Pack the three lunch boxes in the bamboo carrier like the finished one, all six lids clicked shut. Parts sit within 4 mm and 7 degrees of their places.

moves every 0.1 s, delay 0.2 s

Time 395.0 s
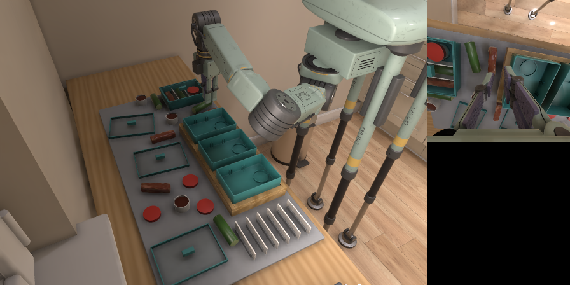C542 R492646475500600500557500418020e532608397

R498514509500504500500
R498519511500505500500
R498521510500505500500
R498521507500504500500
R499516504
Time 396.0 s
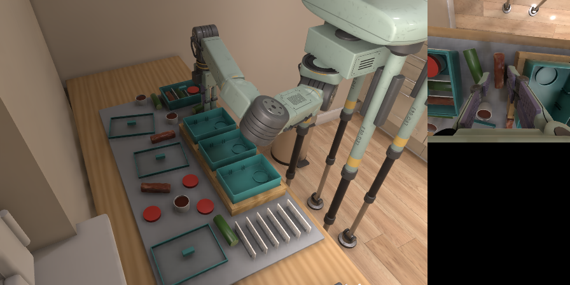C542 R491659480500600500550500414032e527614399

R500505500
R500511500500501501500
R500515499
R500515499
R500511500
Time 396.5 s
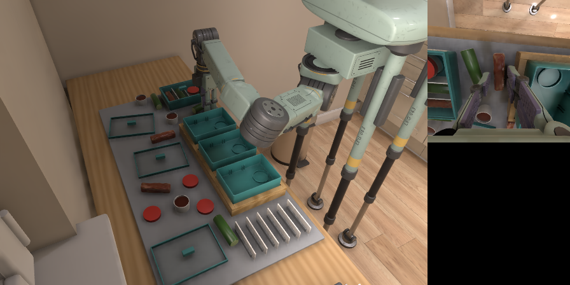C542 R491662480499600500550500413032e527616398

R500506500
hold
hold
R500500501500500500488
hold
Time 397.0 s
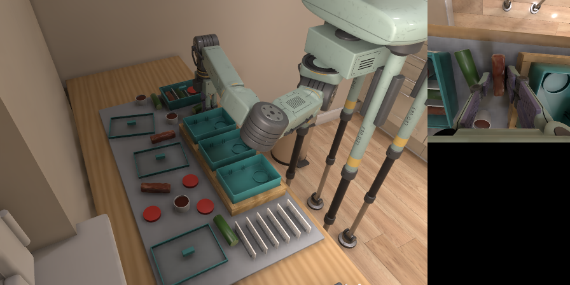C542 R491666480499600500550500413032e527617398

R500500500
hold
hold
hold
R500494500
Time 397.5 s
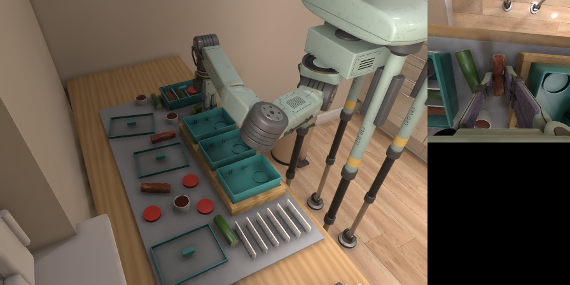C542 R491666480499600500550500413023e527617398

R500487500
R500475500
R500466500
R500463497500498500500
R502466492500496499500
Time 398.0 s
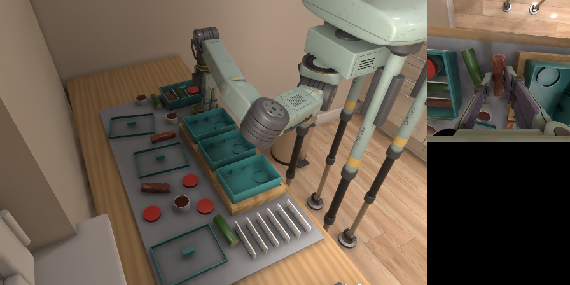C542 R491654480499600500550500413022e528613399

R504477483500492499500
R505487475500488500500
R507495468500485500500
R509499464500483500500
R509501463500482500500
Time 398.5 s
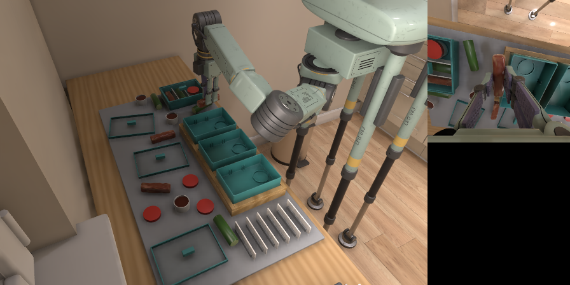C542 R493645468500600500566500425022e537609394

R509500462500482500500e537500483
R509500462500482500500e544488488
R509500462499481500500e546485490
R509500463499482499500e538493492
R508500463500482499500e534501492
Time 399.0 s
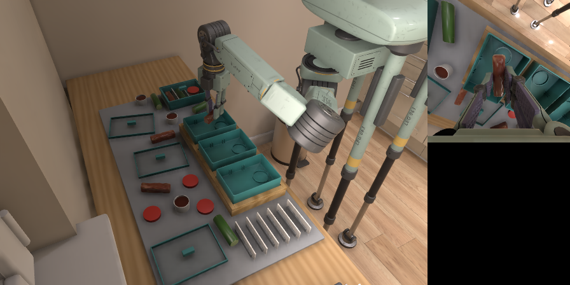C542 R498645447499600500587501451022e559606386

R508500462500482500500e533504493
R509499461500482500500e533503495
R509499462500482500500
R509500462499482500500
R509500462499482500500
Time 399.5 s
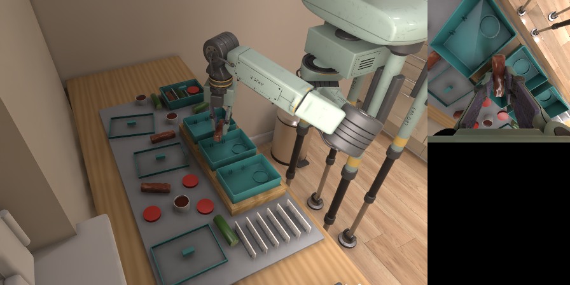C542 R502645429500600501598500479022e576608382

R508500463500482500500
R508501463500482500500
R509501463499482499500
R509500462499482499500
R508500462500482500500
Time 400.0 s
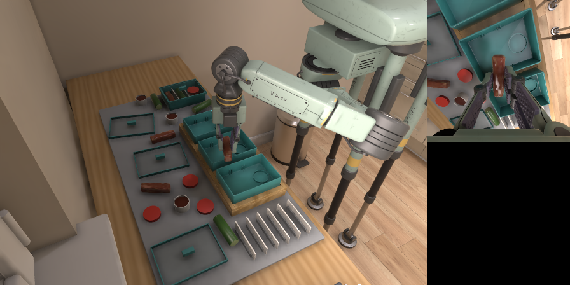C542 R508646407500600500599500516022e590610382

R508501466500483500500
R507501469499485500500
R505500478499489500500
R504500486499493500500
R502501494
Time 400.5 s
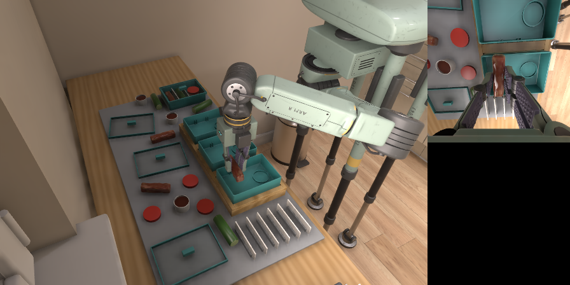C542 R511646392500600501591500540022e597610383

hold
R499500500500500500500
hold
R500501500
R500509501
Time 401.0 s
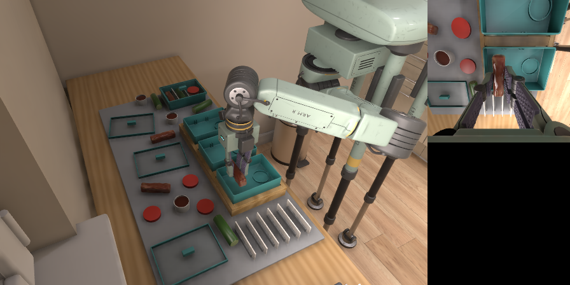C542 R511646390500600500590500543022e598610383

R499518501
R499524500
R500525500
R500518500
R500511500500500500504
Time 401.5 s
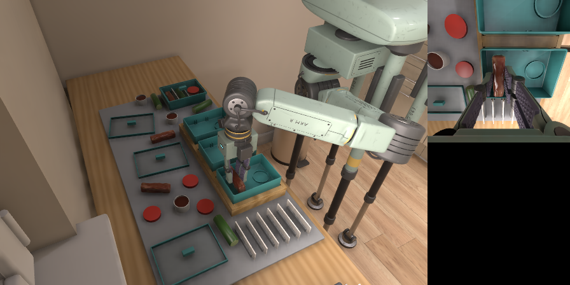C542 R511655390500600500590500543022e599615382

R500505500
hold
hold
hold
hold
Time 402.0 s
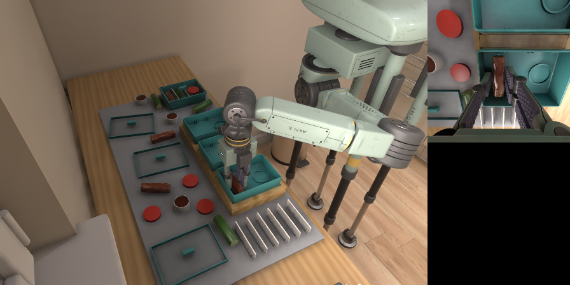C542 R511658390500600500590500543027e599616381

R500495500
R500488500
R500480500
R499476500500500500507
R496482501500498500500
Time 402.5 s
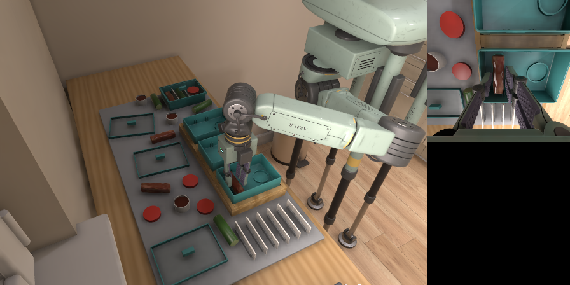C542 R511654390500600500590500543027e598614382

R491490501500495500500
R483497501500491500500
R476499501500486500500
R471500502500484500500
R470500502500483500500
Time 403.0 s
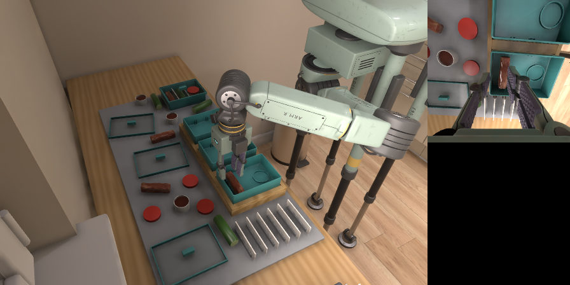C542 R503648391500600500582500557034e591609382

R468500502500482501500
R468500502499482501500
R468500502499482500500
R469500502500483500500
R469502501500483501500
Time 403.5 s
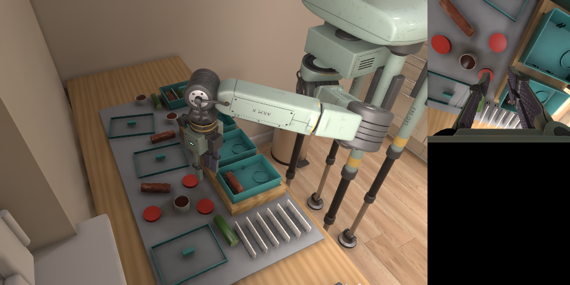C542 R486648392501600500560500580034e576604384

R469504502500482501500
R468507502500482501500
R468511502499483500500
R469513502499483500500
R470514502500483501500
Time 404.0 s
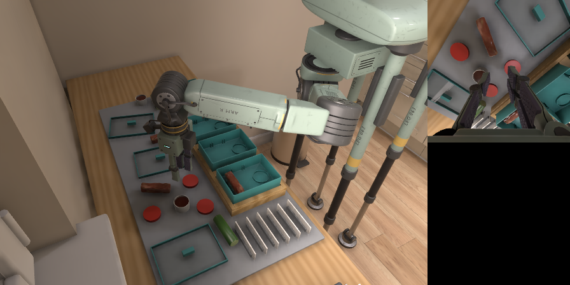C542 R471651393500600500534500594034e559603387

R472513501500484501500
R475512501499485501500
R482508502499490500500
R489505501500494500500
R495502500500497501500
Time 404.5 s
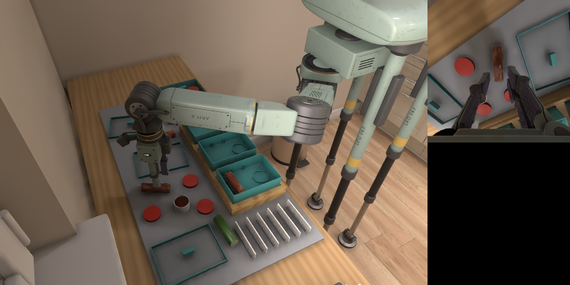C542 R456658394501600500506500600034e546606390

hold
hold
R498505500
R497511500
R498515500
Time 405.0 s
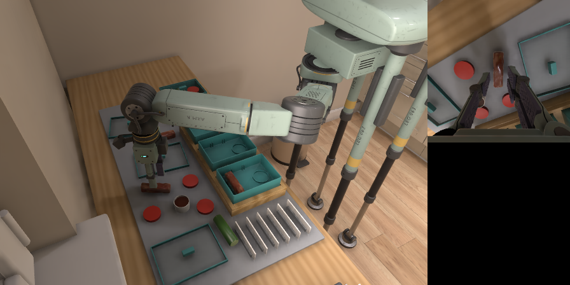C542 R455659394500600500504500600034e545607390

R499515500
R500511500
R500507500
hold
hold
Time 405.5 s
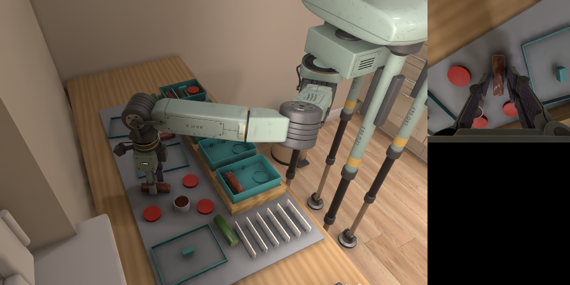C542 R455665394500600500504500600034e545609389

R500500500500501500487
hold
hold
hold
hold
